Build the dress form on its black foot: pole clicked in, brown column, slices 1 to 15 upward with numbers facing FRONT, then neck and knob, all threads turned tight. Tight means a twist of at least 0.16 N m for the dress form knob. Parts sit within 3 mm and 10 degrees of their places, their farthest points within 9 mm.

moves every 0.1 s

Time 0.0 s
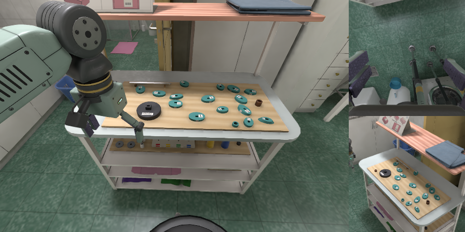C543 R465578317500600500598500479120e424543241 E513544

hold
Re498505503
Re494513508
hold
hold
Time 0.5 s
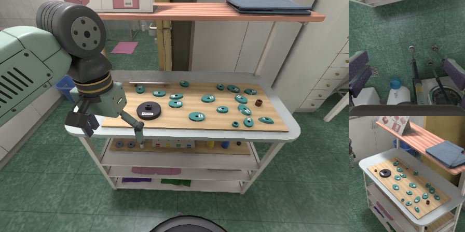C543 R465578318500600500598500479120e422547243 E513544

hold
B501499501
B503496505
B507491510
B511486517
B516480523
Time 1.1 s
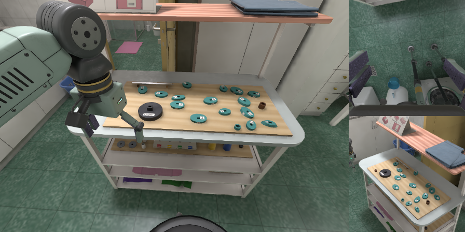C543 R465578318500600500598500479120e422547243 E513544

B520476529
B524471534
B526468538
B529464542
B531463545
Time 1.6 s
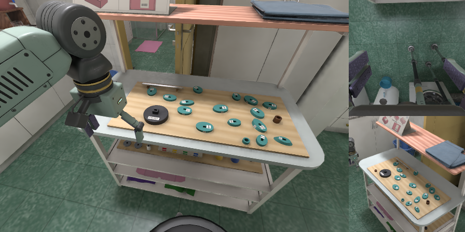C543 R465578317500600500598500479120e421547243 E513544

B533461547
B535459550
B535459550
B535460550
B533461548
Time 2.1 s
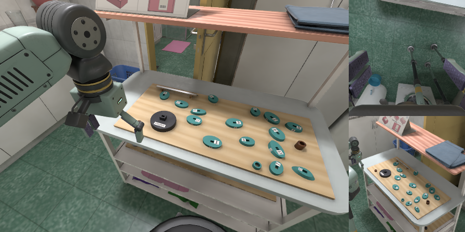C543 R465578317500600500598500479120e421547243 E513544

B532462546
B531463544
B529465541
B525469537
B521474532
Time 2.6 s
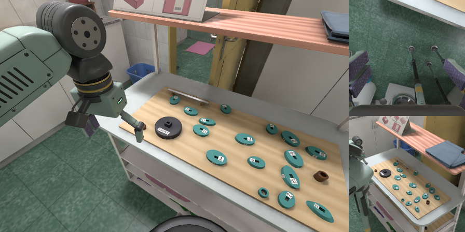C543 R465578317500600500598500478120e421547243 E513544

B518478527
B514482521
B510488514
B506493508
hold
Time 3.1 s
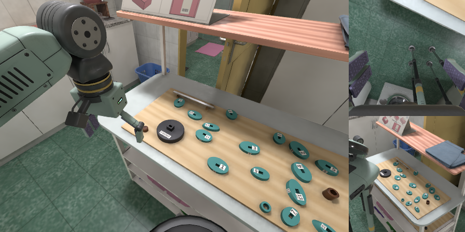C543 R465578317500600500598500479120e422547243 E513544

hold
hold
hold
hold
R499500502501497500500
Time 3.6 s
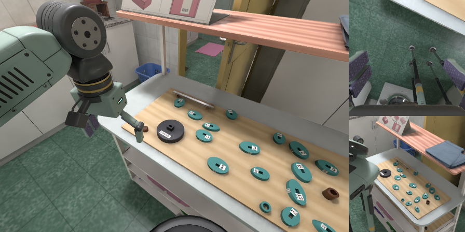C543 R465578318500600500598500479120e422547243 E513544

R497503506502494499500
R493516517504490498500
R491529528506487498460
R494537536507487498460e494514508
R499538539508487498460
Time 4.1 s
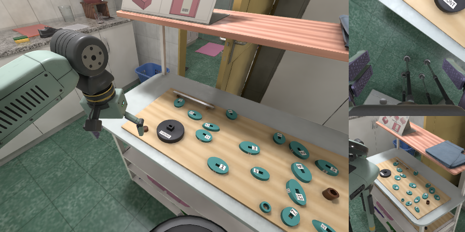C543 R461591331503600509600497499114e421551246 E513544

R504537542507486499460
R508534544505486499460
R513532547504486500460
R518528546504487500460
R522524547503486500460
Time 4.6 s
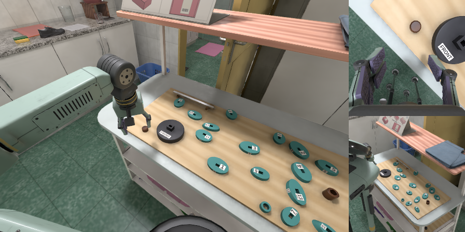C543 R468608355500599517597496524071e421554265 E513544

R524521547501486500460
R528517547500486500465
R530514546500487500500
R533511546499487500500
R534508544498487500500
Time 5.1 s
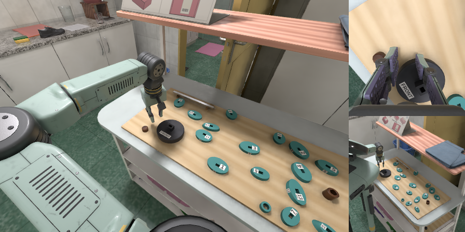C543 R483616380497599514588496548031e431555295 E513544

R537505543498487499500
R539503543498487499500
R540500542497487499500
R541498541497488498500
R542497540497488498500
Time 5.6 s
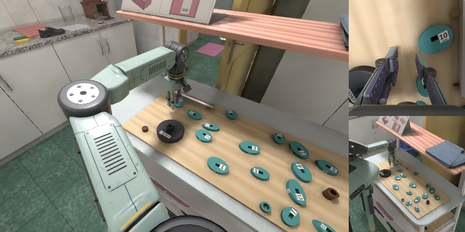C543 R501617400497600507575498566031e453557320 E513544

R543496539497488498500
R543495535497488498500
R540495531497489498500
R532497524498491498500
R522501516499494499500
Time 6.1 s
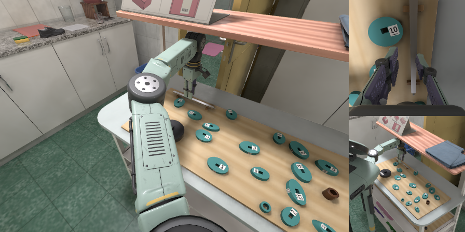C543 R522615418500600499560501580031e484561336 E513544

R510501508500496500500
R504500503
hold
hold
hold
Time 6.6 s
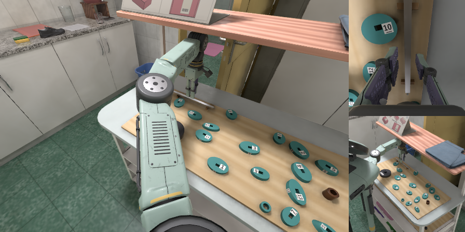C543 R524616420500600499558501582031e488562338 E513544

R501506501501500500490
R501512502
R501515501501499500500
R501515500501499500495
R500512500
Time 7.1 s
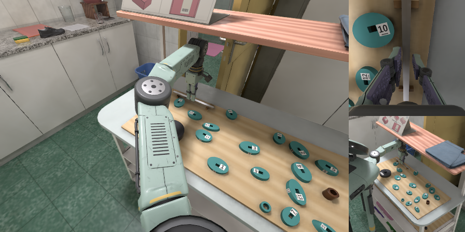C543 R525622420500600501557499582020e487564338 E513544

R500507500
R500503500
hold
hold
R500500500500500500480
hold
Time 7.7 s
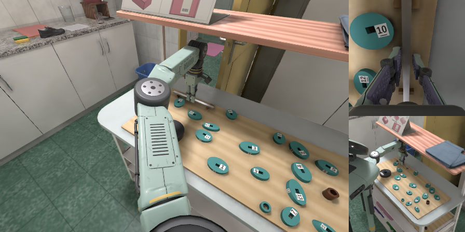C543 R525623420500600501557499582020e487565338 E513544

hold
hold
hold
hold
hold
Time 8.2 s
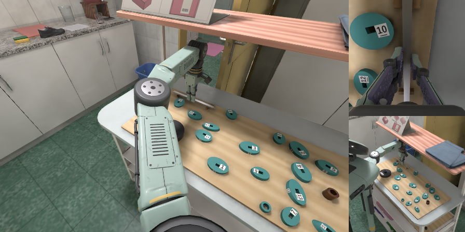C543 R525623420500600501557499582013e487565338 E513544

hold
R500493500
R500486500499501499500
R499483499499502496500
R497485497498504492500
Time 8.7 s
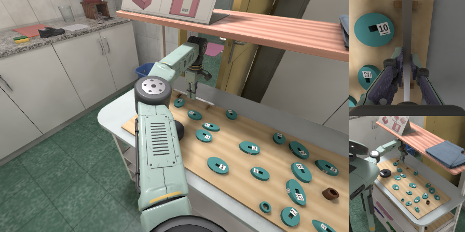C543 R525620420501600500558499582012e487563337 E513544

R492486494498505488500
R490486491499506484500
R487487489501507483500
R485489488502507482500
R485490487501507482500
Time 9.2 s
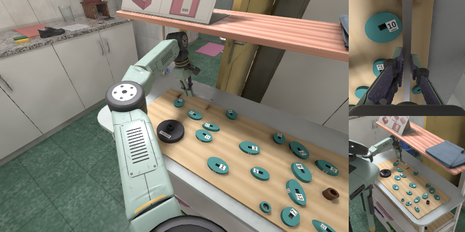C543 R519612415530596499564481574012e469565332 E513544

R485491487501507482500
R483492487501507483500
R482492487501506483500
R482492486501506483500
R481493486501507483500
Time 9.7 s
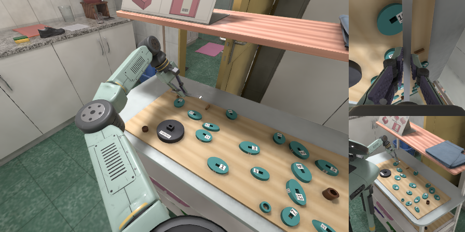C543 R510607408559581496563457565012e453575324 E513544

R480493487501507482500
R478492487501507482500
R475491486500506482500
R474490486500506483500
R471490487500506482500
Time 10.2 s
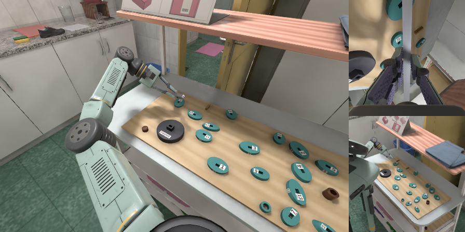C543 R497602400581557489552437557012e447585318 E513544

R467489487499505482500
R460486487497502483500
R457484489496500484500
R462486493495498487500
R471490497494496492500
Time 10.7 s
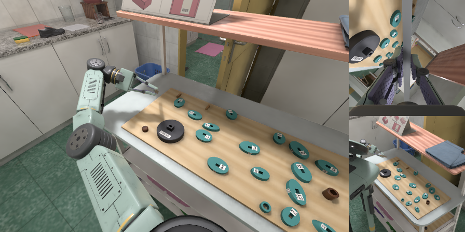C543 R477595394594530486532426559012e446588317 E513544

R476492498494495494500e498489501
R477492499494495495500e498481499
R475491500493493495500e498482499
R477491502493492496500e499488498
R484494502494493496500e497493497
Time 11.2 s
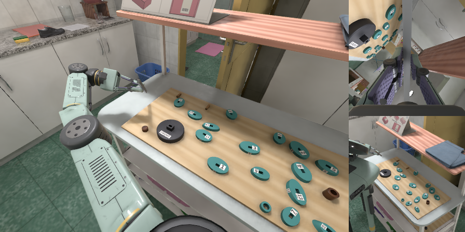C543 R463591394598519494517431570012e446580317 E513544

R491498501496496498500e499499498
hold
hold
hold
B499499500
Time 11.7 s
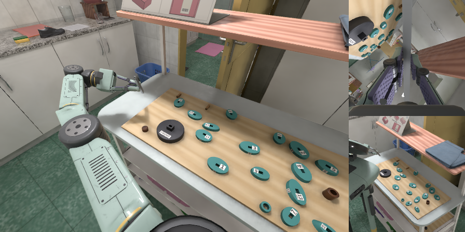C543 R461590394599517497514433573012e445580317 E513544

B497494500
B495489500
B493483500
B492478500
B490474500
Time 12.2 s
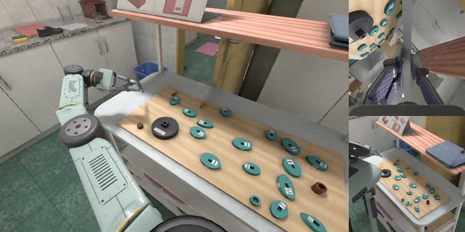C543 R461590394599517497514433573012e445580317 E513544

B488470500
B486466500
B484462500
R501499500 B484461500
B483459500
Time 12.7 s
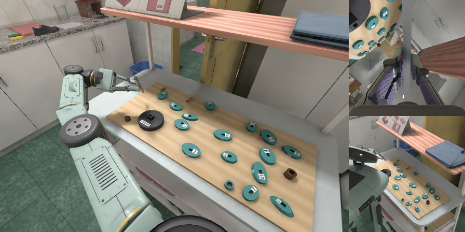C543 R461590394599517497514433573012e445580317 E513544

B483459500
B483458500
B483458500
B483459500
B484461500
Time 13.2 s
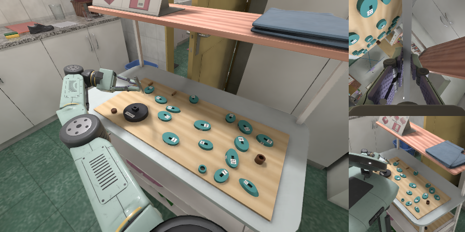C543 R461590394598517497514433573012e443580319 E513544

B485463500
B487466500
B488470500
B489473500
B491479500
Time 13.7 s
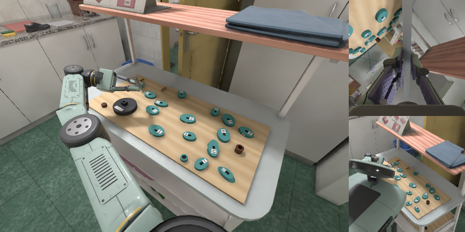C543 R461590394599517497514433573012e444580318 E513544

B493484500
B496489500
B498494500
hold
hold
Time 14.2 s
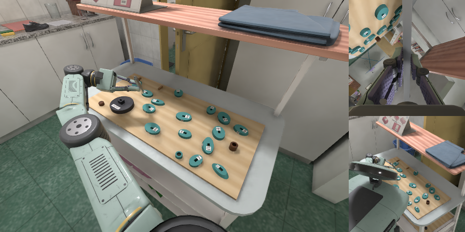C543 R461590394598517497514433573012e445580317 E513544

hold
hold
R499499500499497500500
R497499501498494500500
R492497501496490498500
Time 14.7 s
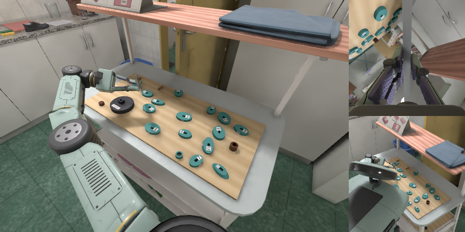C543 R460590394599517502509435575012e441580313 E513544

R490496503495486497500
R488496504493484495500
R487497505492484494500
R486498507491485492500
R486498507491485491500
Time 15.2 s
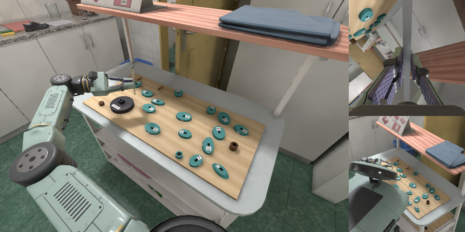C543 R454588397596510525484445582012e429583297 E513544

R486499507491485491500
R485499507491485491500
R485498507491486491500e490504476
R484499507492485491500e489501477
R484499506492485492500e490502475
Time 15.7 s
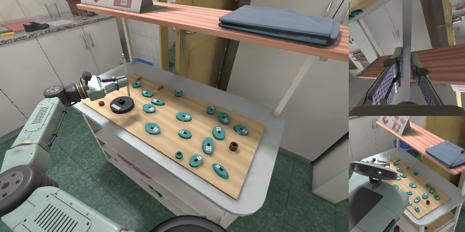C543 R446587401585500553450466580012e423586284 E513544

R484499506492485492500e491503477
R483498507491485492500
R481498508491485492500
R481496508491486492500
R482497508491487493500
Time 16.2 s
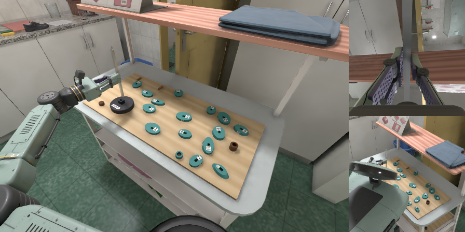C543 R436586405568499574427488567012e419586273 E513544

R485498507492488493500
R489499505493490494500
R495500503496493496500
R499500501498496498500
R500501500
